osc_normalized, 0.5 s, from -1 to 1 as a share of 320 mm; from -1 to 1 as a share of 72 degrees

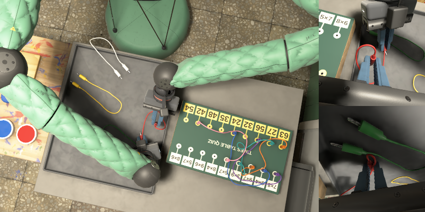R 786 16 20, -52 -12 -85, 23 -97 0, 11. L 723 72 86, 62 -17 -77, -26 -97 0, 10. Base. Camera 801 86 1137, -13 0 -99, 0 100 0

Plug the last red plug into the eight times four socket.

[0.004, 0.005, 0.117, 0.000, -0.002, 0.003, 1.00, 0.002, -0.001, 0.113, 0.006, -0.006, 0.000, 0.99, 0.000, 0.000, 0.000]
